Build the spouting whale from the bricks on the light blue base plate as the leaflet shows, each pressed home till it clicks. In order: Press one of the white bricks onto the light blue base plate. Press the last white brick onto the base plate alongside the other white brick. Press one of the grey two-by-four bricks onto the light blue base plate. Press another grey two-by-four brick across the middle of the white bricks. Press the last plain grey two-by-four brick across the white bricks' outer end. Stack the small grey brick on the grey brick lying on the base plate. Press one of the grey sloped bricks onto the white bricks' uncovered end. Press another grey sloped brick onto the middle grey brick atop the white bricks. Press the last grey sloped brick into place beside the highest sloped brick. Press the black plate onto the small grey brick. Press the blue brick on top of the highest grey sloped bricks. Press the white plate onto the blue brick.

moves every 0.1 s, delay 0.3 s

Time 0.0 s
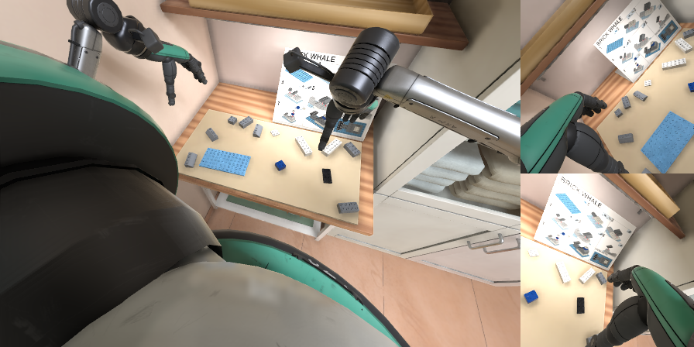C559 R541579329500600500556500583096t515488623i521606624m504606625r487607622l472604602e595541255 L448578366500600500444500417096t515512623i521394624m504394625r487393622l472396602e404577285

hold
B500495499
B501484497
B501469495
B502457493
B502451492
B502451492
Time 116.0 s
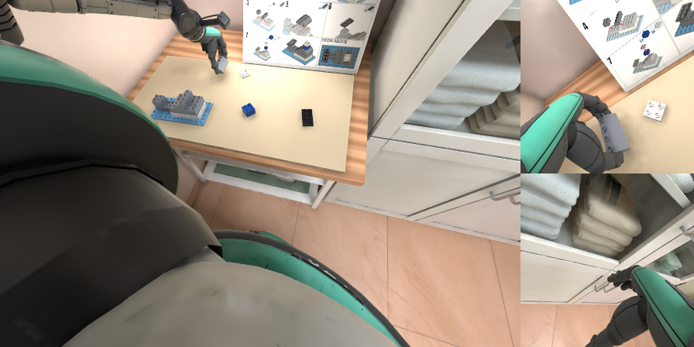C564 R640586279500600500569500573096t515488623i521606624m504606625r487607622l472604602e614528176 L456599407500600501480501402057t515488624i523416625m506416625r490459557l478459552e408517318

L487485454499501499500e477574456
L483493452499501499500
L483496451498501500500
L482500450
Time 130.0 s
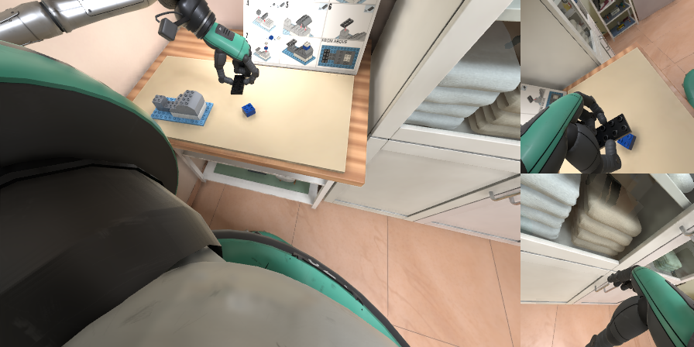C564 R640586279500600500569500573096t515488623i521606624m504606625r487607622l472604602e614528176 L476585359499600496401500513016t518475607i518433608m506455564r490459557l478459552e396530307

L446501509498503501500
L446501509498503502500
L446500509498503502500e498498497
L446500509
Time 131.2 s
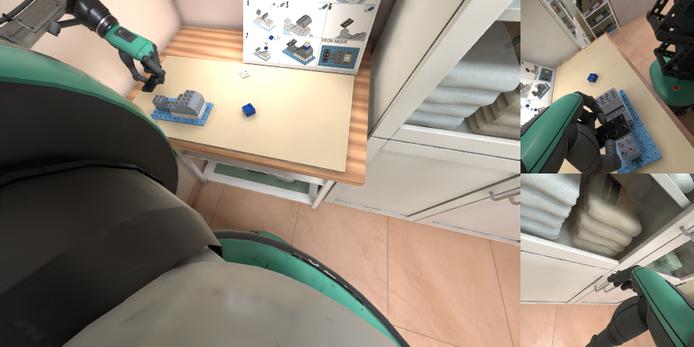C564 R640586279500600500569500573096t515488623i521606624m504606625r487607622l472604602e614528176 L412589369496599490403498522016t518475607i518433608m506455564r490459557l478459552e392537301

hold
L500500500
hold
hold
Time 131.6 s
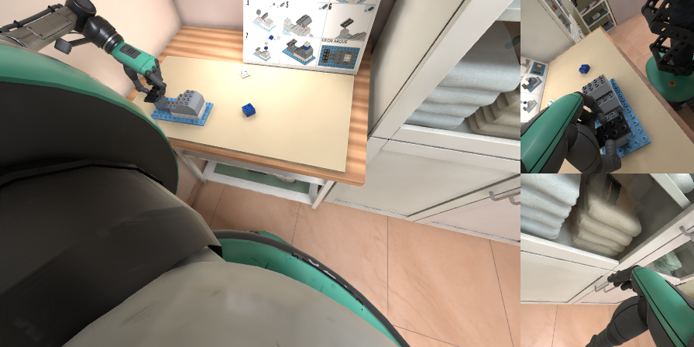C564 R640586279500600500569500573096t515488623i521606624m504606625r487607622l472604602e614528176 L409598370495599490403498523016t518475607i518433608m506455564r490459557l478459552e394535304

L502501500501500501500
L503503500
L504504500501500501500
L503503500
L502503499500500501500
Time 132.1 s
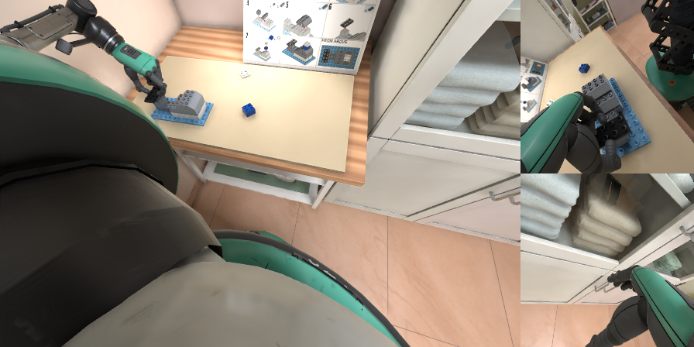C564 R640586279500600500569500573096t515488623i521606624m504606625r487607622l472604602e614528176 L409598370494599490403497523016t518475607i518433608m506455564r490459557l478459552e394536303

hold
L500502500t499497498r500499500l500499500
L500502500
L500502500
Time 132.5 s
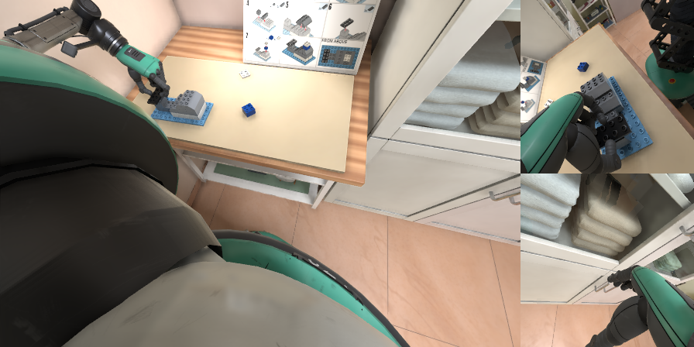C564 R640586279500600500569500573096t515488623i521606624m504606625r487607622l472604602e614528176 L410600370493599491403495523016t518475607i518433608m506455564r490459557l478459552e393536303

hold
hold
L500503500t499495498i501507497
L500506500t499492497i501510496
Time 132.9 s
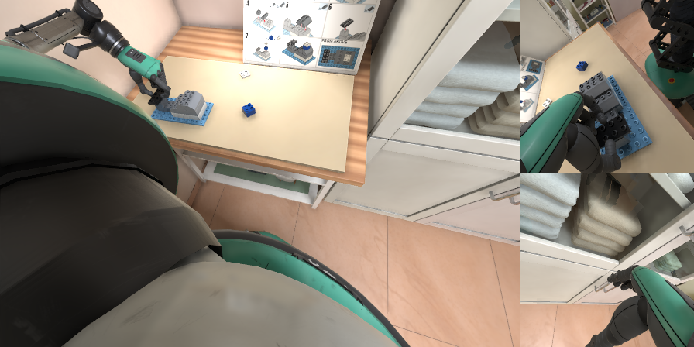C564 R640586279500600500569500573096t515488623i521606624m504606625r487607622l472604602e614528176 L410601370493599491403495523016t517475607i518433608m506455564r490458558l478458552e393536303

L500507500m500500499r500499499l500500499
L500507500i502510496
hold
hold
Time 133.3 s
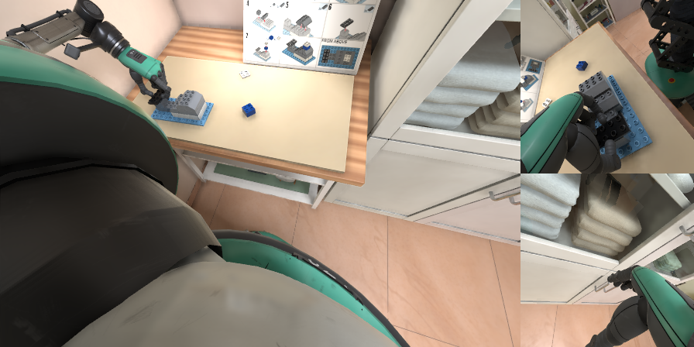C564 R640586279500600500569500573096t515488623i521606624m504606625r487607622l472604602e614528176 L410601370493599491403495523016t517475607i517433608m506455564r490458558l478458552e394536304

hold
hold
L500504500t499496499i500505498
L500503500t501500500i500501500
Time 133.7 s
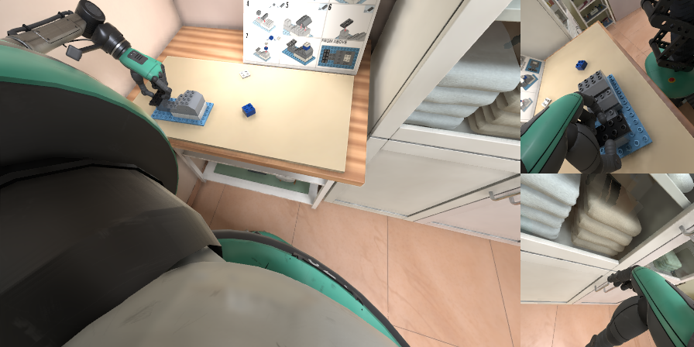C564 R640586279500600500569500573096t515488623i521606624m504606625r487607622l472604602e614528176 L410602370493599491403495523016t518475606i518433608m506456563r490457557l478458551e394535304

L500502500t500501500i500499500
Lt499502500i500498500
L500501499t499503500i500497500
L500498499t499504500i500497500
L499490500t498508501i499492500m500501504r500501502l501502502e499500498
L496483500501500499500t499505501m500501507r500502506l500501503e497502495
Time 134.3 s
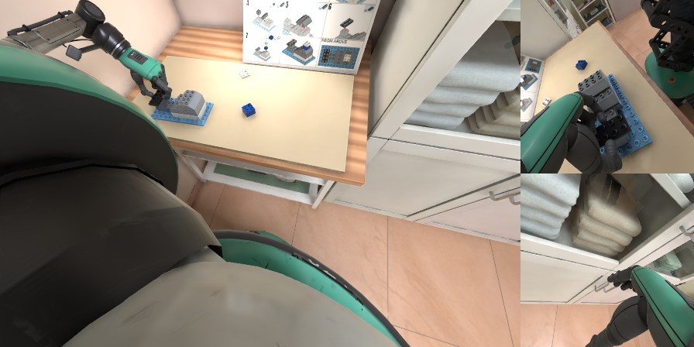C564 R640586279500600500569500573096t515488623i521606624m504606625r487607622l472604602e614528176 L410602370493599491403495523017t518476606i518432608m506456563r490457557l478458551e394535304

L490486500504500497500m500501507r500501504l501502506e495507491
L484494501507500495500i499499500m500500506e495510490
L484503502507500495500m500500504r500500502l500500503
L488508501505500496500l500500502
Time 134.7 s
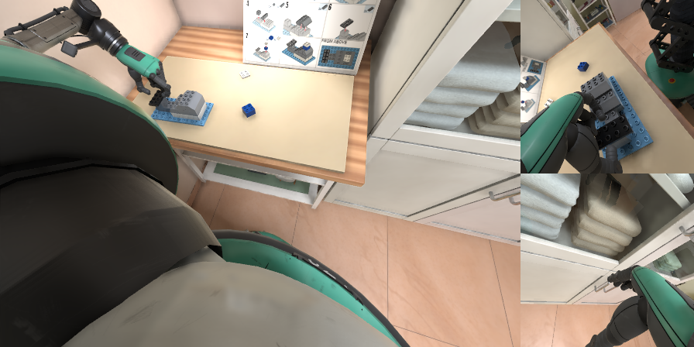C564 R640586279500600500569500573096t515488623i521606624m504606625r487607622l472604602e614528176 L410599370493599492403495523028t516483607i517424608m506457567r490458559l478460553e393536303

L494512500r500500502
L498511500r500500502
L500511500m500500501l501500501
L499513501
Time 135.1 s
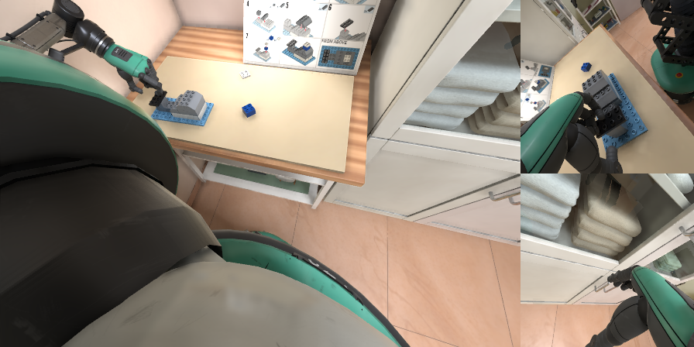C564 R640586279500600500569500573096t515488623i521606624m504606625r487607622l472604602e614528176 L404599371500600500403500523028t516483607i516423608m506457573r490459563l478461558e392540300

L498515501r500501501
L497516501i499497504
Li499496505r500501501
L497514500i499495507
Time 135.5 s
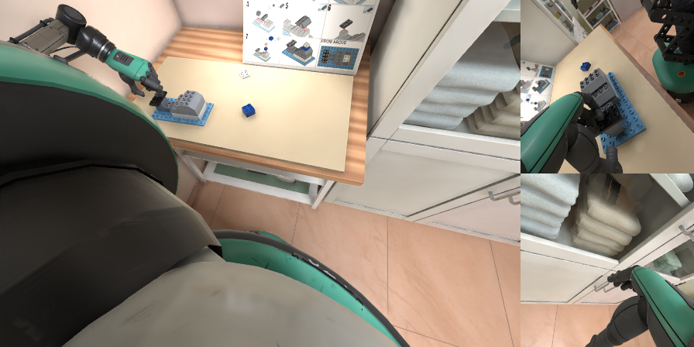C564 R640586279500600500569500573096t515488623i521606624m504606625r487607622l472604602e614528177 L404601372502600501403502523027t516483607i517425605m506457574r490459565l479461559e392540301

L497507500i498495507
L497499500i498494508
L497485501i498494507
L499474501
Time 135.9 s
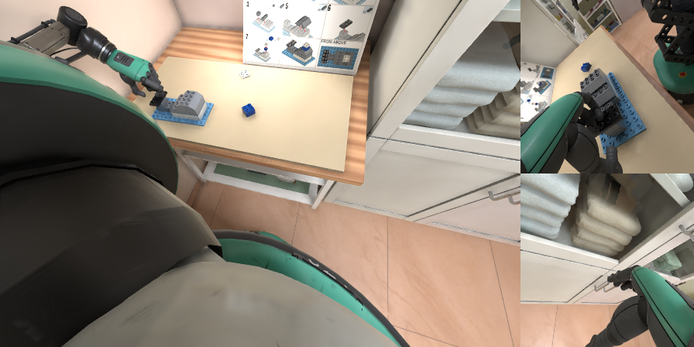C564 R640587279500600500569500573096t515488623i521606624m504606625r487607622l472604602e614529177 L404601372503600502403503523027t516483607i517426603m506457574r490460566l479461559e392539302

L501477500i500500499
Li501503496
Li501503496
L499500500
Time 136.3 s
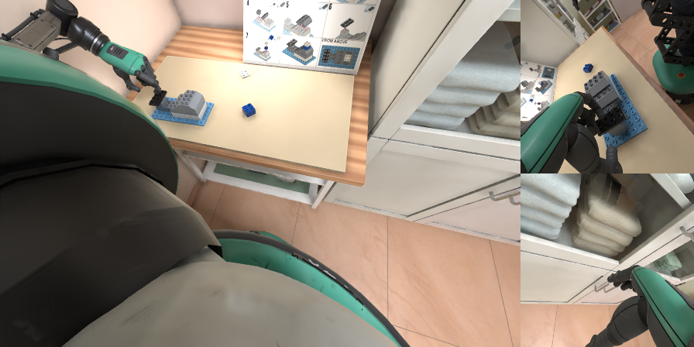C564 R640586279500600500569500573096t515488623i521606624m504606625r487607622l472604602e614528176 L403595371501600501403501523030t516483607i515420612m506457574r490460566l479461559e392540299

hold
hold
Lt500502504i500497506m500500504
Lt502509512i501488514m499495522
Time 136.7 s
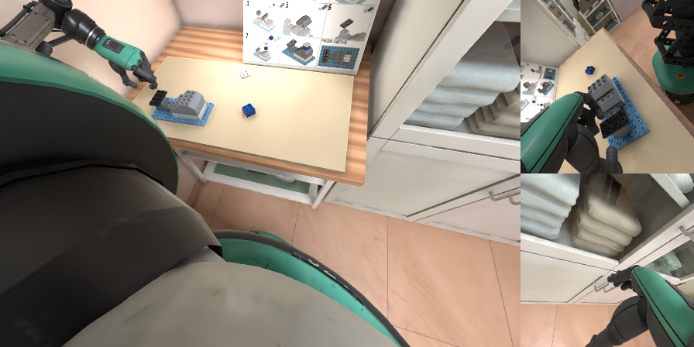C564 R640586279500600500569500573096t515488623i521606624m504606625r487607622l472604602e614528176 L403593371500600501403500523028t516483607i516423608m506457574r490460566l479461559e391540299

Lt500519516i503478516m499471543
Lt497524511i505478509m500448543
Lt498519504i505489503m501445526
Lt500509500i505494499m501467506
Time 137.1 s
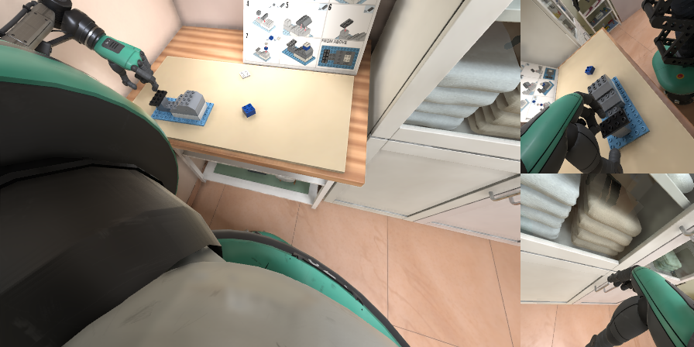C564 R640586279500600500569500573096t515488623i521606624m504606625r487607622l472604602e614528176 L403593371500600501403500523040t518489616i516414619m505455590r490460566l479461559e391540299

Lt500504499m501484500
hold
Li501499500
hold
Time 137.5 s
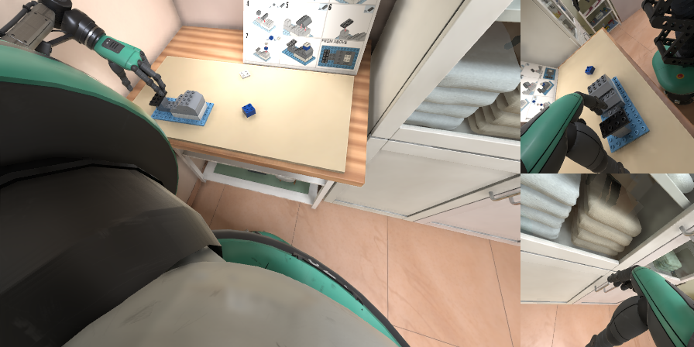C564 R640586279500600500569500573096t515488623i521606624m504606625r487607622l472604602e614528176 L403593371500600501403500523096t516511623i523395624m506399625r490460566l479461559e391540299

hold
hold
hold
L508491499500498500500t500491502i500503501m500503500
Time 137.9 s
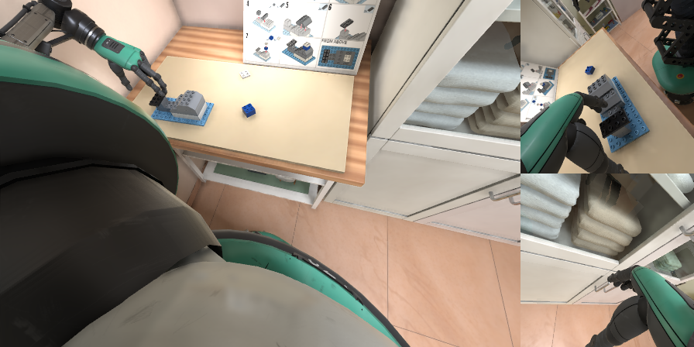C564 R640586279500600500569500573096t515488623i521606624m504606625r487607622l472604602e614528176 L403593371500600501403500523096t515512623i524394624m506394625r490460566l479461559e391540299

L517483498500496500500t500485502i500509501m500509500
L532483495500492500500t500483501i500512501m500512500e494509485
L546489493500487500500t500488500i500512500m500512500
L554495492500485500500t500489500i500511500m500512500
L555498493500485499500t500494500i500512500m500512500
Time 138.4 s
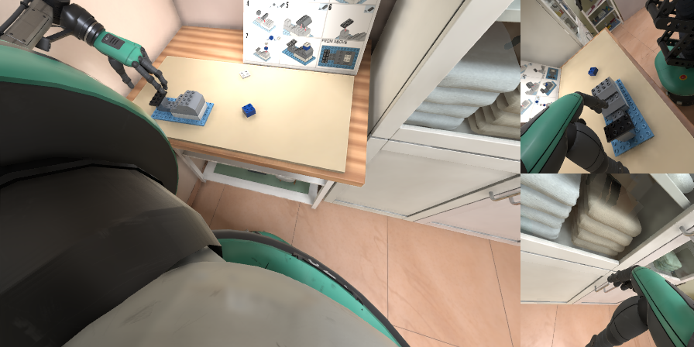C564 R640586279500600500569500573096t515488623i521606624m504606625r487607622l472604602e614528176 L407590370500600501402500520092t515505624i524398625m506398625r490460566l479461559e391542297

L555500493500485499500t500492500i500501500m500501500e497508488
L556500492500484499500t500489499i500501500m500501500r500500498l500500498e498504493
L556500492500484499500t500501500m500501500r500500501l500500501e499502496
L556500492500484499500t500497500i500506500m500506500r500500499l500500499e500500500
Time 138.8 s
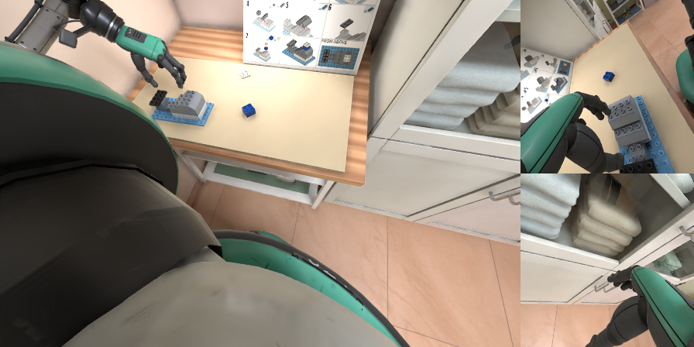C564 R640586279500600500569500573096t515488623i521606624m504606625r487607622l472604602e614528176 L427587368499600501400499500061t515489625i524414626m506414625r490460566l479461559e389547290

L555502492500485499500t500505500i500502500m500502500r500500501l500500501e500495504
L555504492500485499500t500501500m500501500e501491509
L554509493500485499500t500504500i500501500m500501500e503486515
L552514493500485499500t500502500
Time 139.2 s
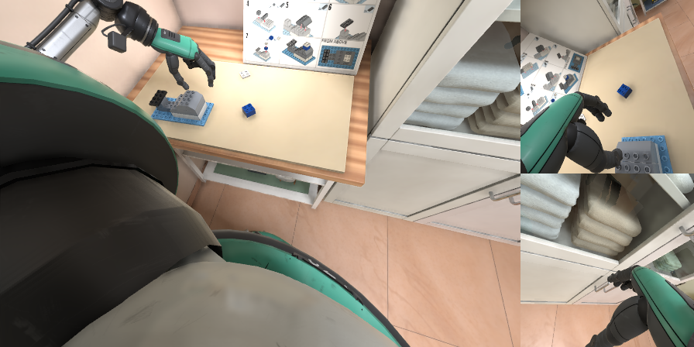C564 R640586279500600500569500573096t515488623i521606624m504606625r487607622l472604602e614528176 L450586365499600501402500478054t515485624i524416626m506416625r490460566l479461559e388548289

L544522494501488499500
L534527495501490500500
L520527497500494500500
L509523499
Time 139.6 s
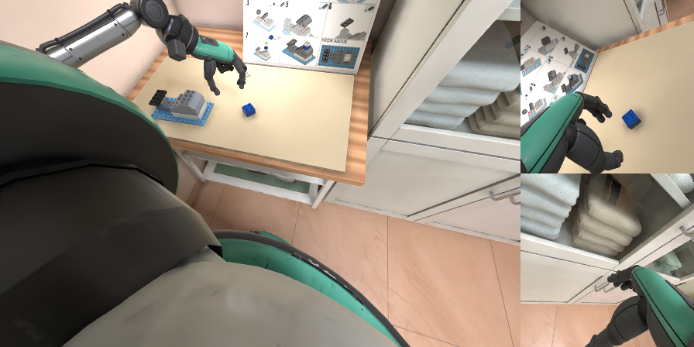C564 R640586279500600500569500573096t515488623i521606624m504606625r487607622l472604602e614528176 L472590362500600500409500458054t515487624i524418626m506418625r490460566l478461560e390542295

L502514500500499499500
L500505500
hold
hold
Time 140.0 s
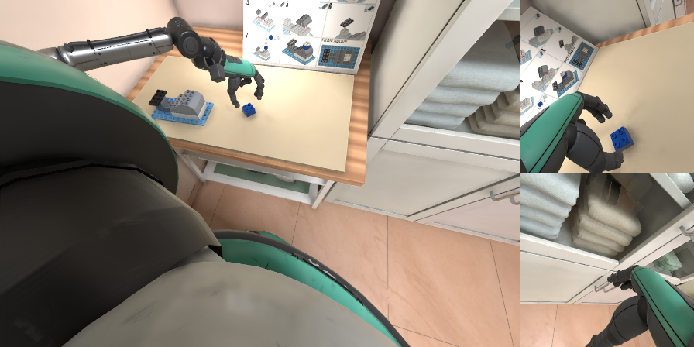C564 R640586279500600500569500573096t515488623i521606624m504606625r487607622l472604602e614528176 L482600360500600500414500450054t515488624i524418626m506418625r490460566l478461560e393535302

L498505501t500495500i500505500m500505500
L497511502501499500500
L498514502t500495500i500505500m500505500
L499513501t500496500i500505500m500505500
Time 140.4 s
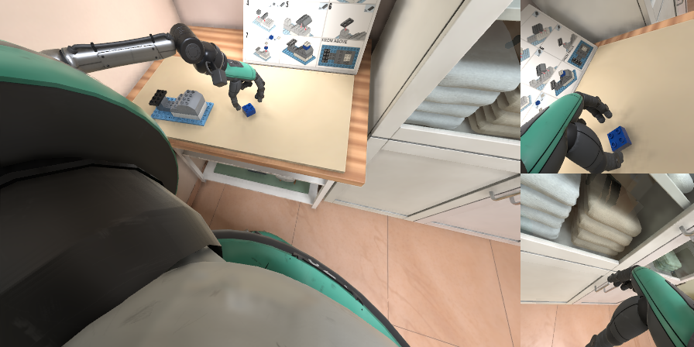C564 R640586279500600500569500573096t515488623i521606624m504606625r487607622l472604602e614528176 L483601360501600500414501449054t515488624i524418626m506418625r490460566l478461560e393535302

L500509499t500496500i500506500m500505500
Lt500496500i500506500m500505500
Lt500496500i500506500m500505500
Lt500496500i500506500m500505500
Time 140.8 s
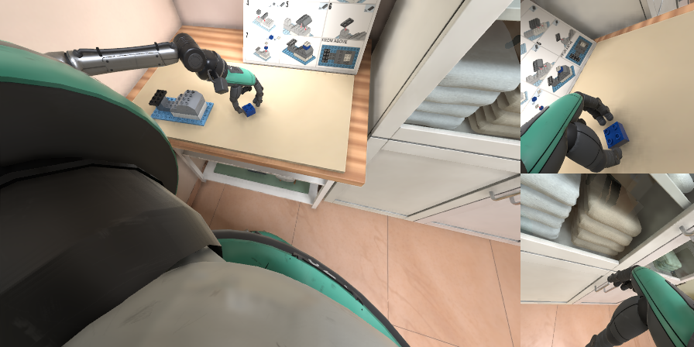C564 R640586279500600500569500573096t515488623i521606624m504606625r487607622l472604602e614528176 L482606361501600501414501448042t515482624i524425626m506425625r490460566l478461560e394534303

Lt500496500i500506500m500505500
Lt500496500i500506500m500505500
Lt500499500i500502500m500501500
Lt501487497i499506498m500505498r500500499l501500499
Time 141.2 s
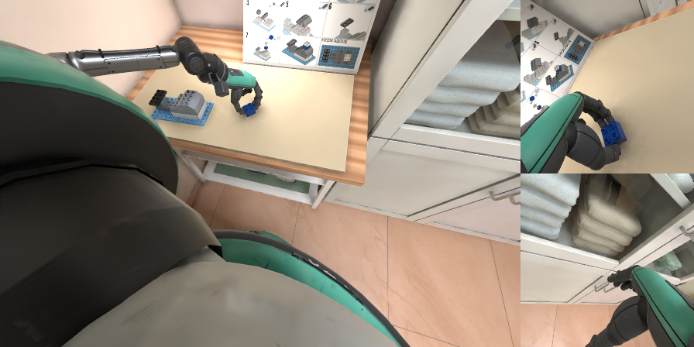C564 R640586279500600500569500573096t515488623i521606624m504606625r487607622l472604602e614528176 L482607361501600501414501448031t515478624i524432626m506431625r490460566l478461560e394534304

L500496500t502475493i498511496m500510496r500500497l501500497
L500492500t503467488i497516494m499514493
L500486500t503469489m499514494r500500497l501500497
L500484500t504469489i498517494m499515494r500500497l501500497
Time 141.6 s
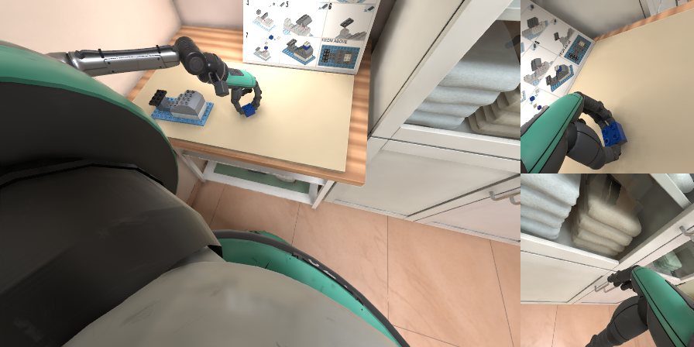C564 R640586279500600500569500573096t515488623i521606624m504606625r487607622l472604602e614528176 L482607361501600501414501448028t515477625i524435626m506434626r490460566l479461560e394534304

L500488500
Lr500500497l500500498
L500499500
Lr500499497l500500498
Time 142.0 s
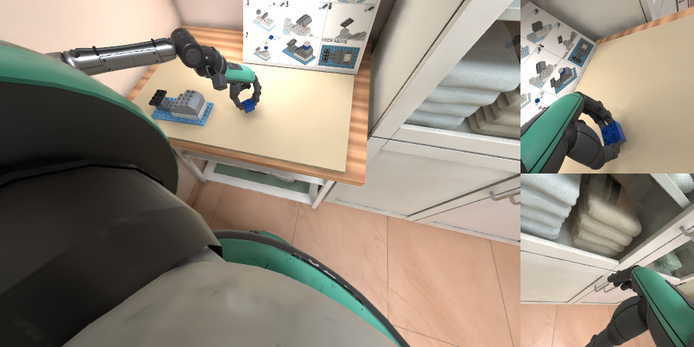C564 R640586279500600500569500573096t515488623i521606624m504606625r487607622l472604602e614528176 L482602361501600501414501448026t515475624i523435625m506434625r490460562l479461556e393536302

L500497500
L498487500500499500500
L495476500500497500500r500499499l500499499
L486467500499493500500e492514483
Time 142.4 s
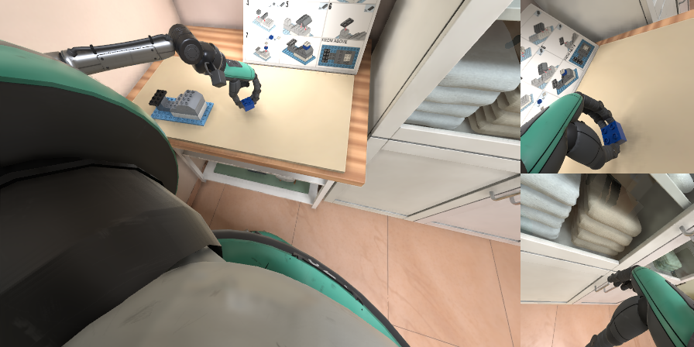C564 R640586279500600500569500573096t515488623i521606624m504606625r487607622l472604602e614528176 L482601361500600501414501448026t515475624i524435625m506434625r490460559l479461553e392536302

L476465500499488500500e491518477
L468472501500484500500r499499499l500499499e490520472
L464482501500482500500
L463491501499481500500
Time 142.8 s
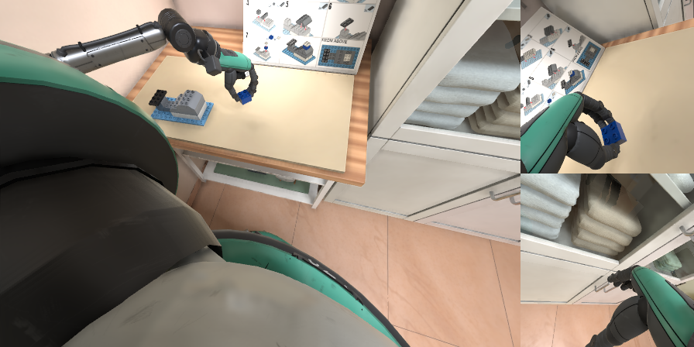C564 R640586279500600500569500573096t515488623i521606624m504606625r487607622l472604602e614528176 L479593361501600501417501444026t515475624i524435625m506434625r490459557l479460552e391540298

L464495502499481500500
L464499502500481500500
L464500501500481500500
L464500501499481500500
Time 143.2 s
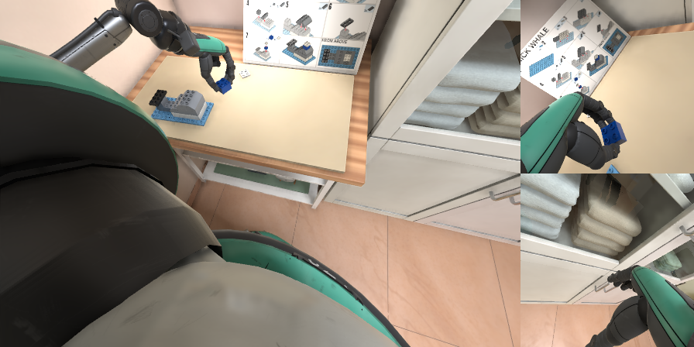C564 R640586279500600500569500573096t515488623i521606624m504606625r487607622l472604602e614528176 L465584361501600501433502425026t515475624i524435625m506434625r490458556l478459551e387549286

L465500502500482500500e498505480
L468503502500483500500e499505482
L472505501500485501500e500505485
L479509501500489501500e501505489
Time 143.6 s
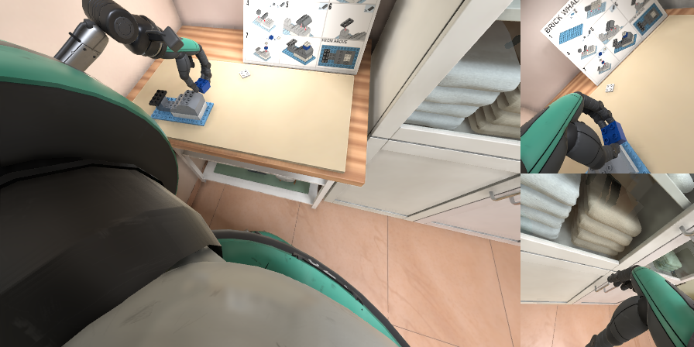C564 R640586279500600500569500573096t515488623i521606624m504606625r487607622l472604602e614528176 L450584362502600501457501410026t515475624i524435625m506434625r490458556l478459551e386555275

L487512501500493500500e500503491
L494509500
hold
hold
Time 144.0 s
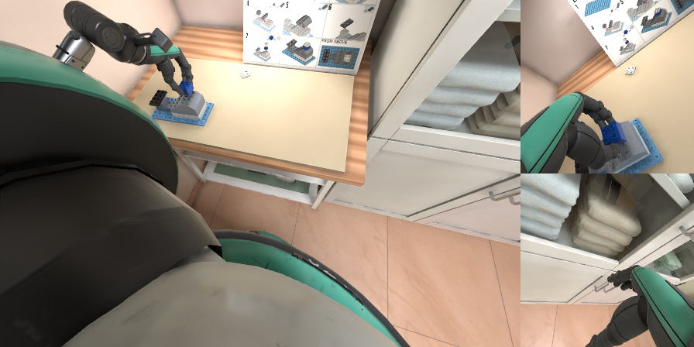C564 R640586279500600500569500573096t515488623i521606624m504606625r487607622l472604602e614528176 L438586362502600501477502403026t515475624i524435625m506434625r490458556l478459551e386557269

L501500500
hold
L501502500500500501500
L501503501
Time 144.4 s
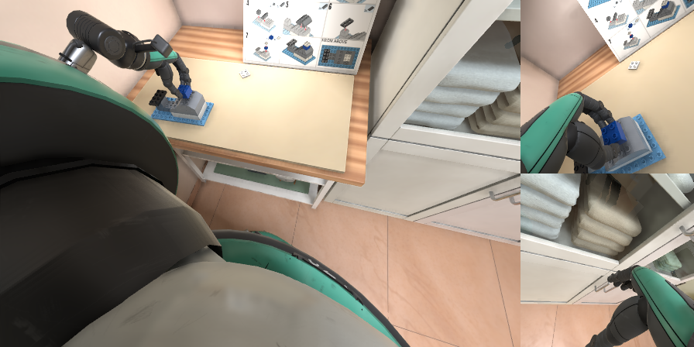C564 R640586279500600500569500573096t515488623i521606624m504606625r487607622l472604602e614528176 L436588362502600501479502402026t515475624i524435625m506434625r490458556l478459551e386557267

L501504501500499501500
L500504501500499501500t505469489i497517494r500499499l500499500
L500504500
L500504499
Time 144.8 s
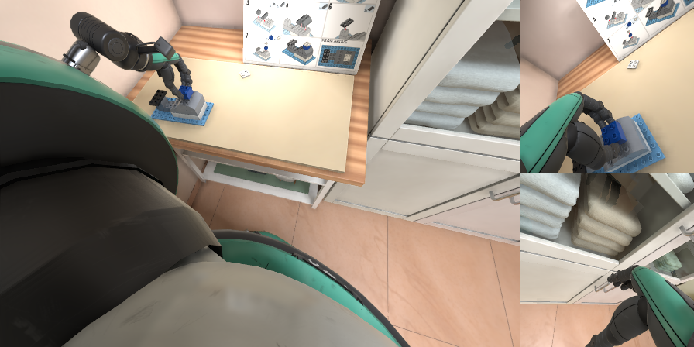C564 R640586279500600500569500573096t515488623i521606624m504606625r487607622l472604602e614528176 L437589363501600501479501402026t515475624i524435625m506434625r490458556l478459551e386557267

hold
hold
L499500500500502500500
L498499500500503500500
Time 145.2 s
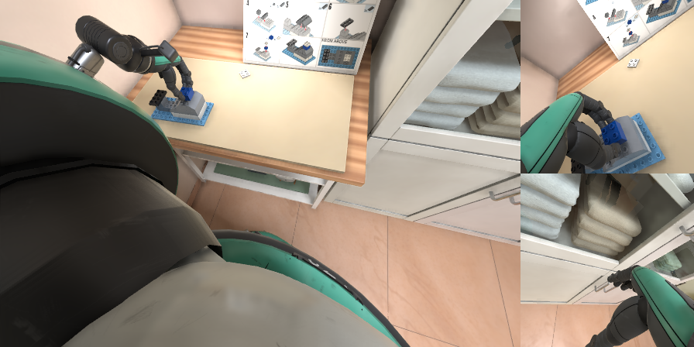C564 R640586279500600500569500573096t515488623i521606624m504606625r487607622l472604602e614528176 L437591363500600502480502402026t515475624i524435625m506435625r490457556l478458551e386557268

L498500500
L499502500
hold
hold
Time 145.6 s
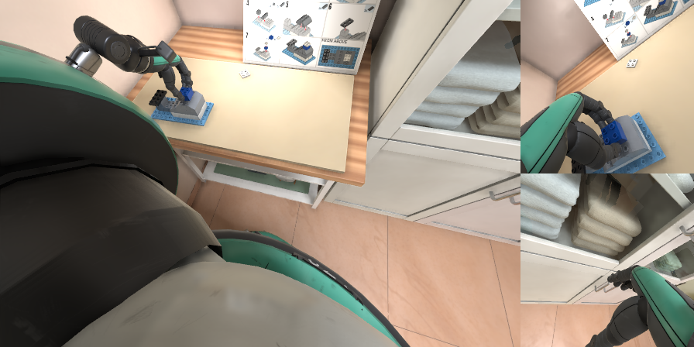C564 R640586279500600500569500573096t515488623i521606624m504606625r487607622l472604602e614528176 L436590363500600501478501403026t516475624i524435625m506435625r490457556l478458551e386557267

L500503500
L500506500
L500508500
L500511500
L500511500
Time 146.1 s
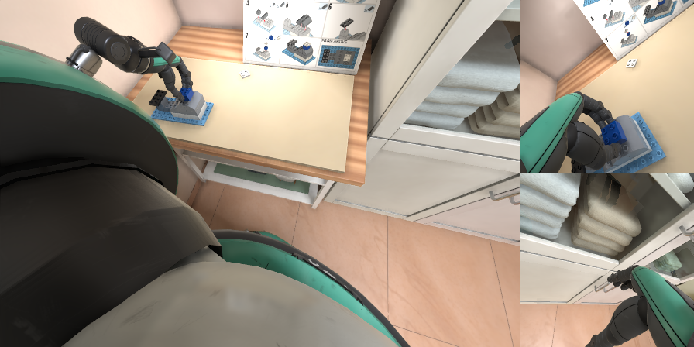C564 R640586279500600500569500573096t515488623i521606624m504606625r487607622l472604602e614528176 L436591363500600502477502403026t516475624i524435625m506435625r490457556l478458551e386557267

L500513500t503468489
L500514500
hold
L499514500
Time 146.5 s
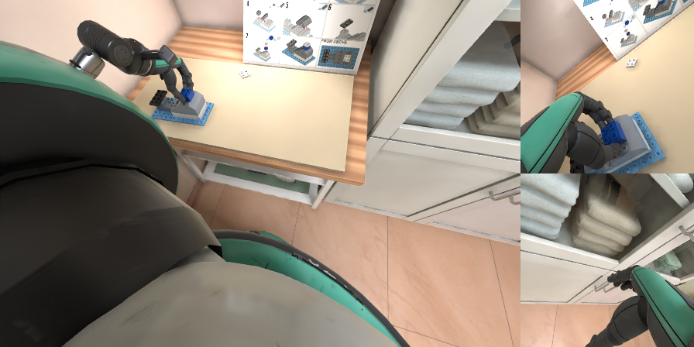C564 R640586279500600500569500573096t515488623i521606624m504606625r487607622l472604602e614528177 L436592363500600502477502403025t515475624i524435625m506435625r490457556l478458551e386558268

hold
L499513500t502476493i498513496m500511496
L499509500t501492498i500504499m500504499
L499504500t500501500i500499500m500499500
L499503500t500501500m500499500
L500502499t500501500i500498500m500498500
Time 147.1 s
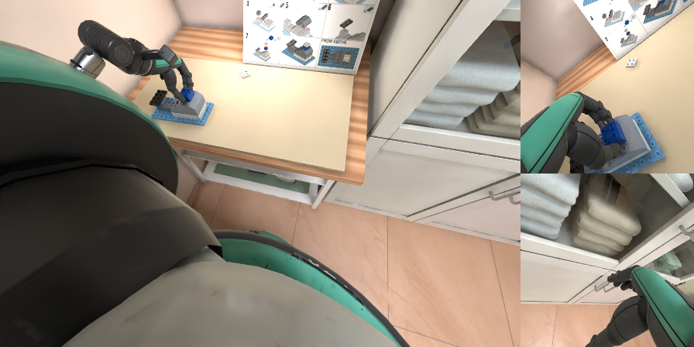C564 R640586279500600500569500573096t515488623i521606624m504606625r487607622l472604602e614528177 L436592364500600502478502403026t515476624i523435625m506435625r490457556l478458551e386558268

Lt500502500i500497500m500498500
L500500500t500505500i500493500m500494500r500501501l500501501
L500494500t500509500i500488500m500489500r500501502l500500503
L499487500i500488500r500500505l500501504
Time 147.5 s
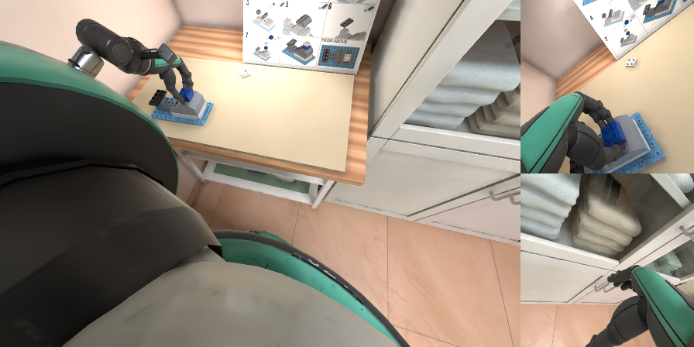C564 R640586279500600500569500573096t515488623i521606624m504606625r487607622l472604602e614528176 L436591363500600502478502403030t515478624i524433625m506432625r490457556l478458551e386558267

L500482500t500502500i500495500m500496500r500501504l501502506
L500482500i500501500r500502507
L500489500t500498500r500501505l501500502
L500496500r500501504l500500502
